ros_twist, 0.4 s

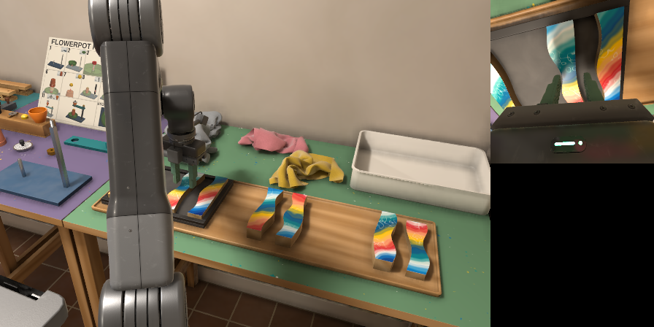R 524 204 58, 1 0 -100, -6 -100 0, 39. Base. Camera -263 -277 655, 80 32 -51, 38 -92 2

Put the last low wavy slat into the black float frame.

twist: {linear: {x: 0.008, y: -0.210, z: 0.100}, angular: {x: 0.00, y: 0.00, z: -1.02}}
gripper: {position: 0.043}
cmd_vel: {linear: {x: 0.000, y: 0.000}, angular: {z: 0.000}}
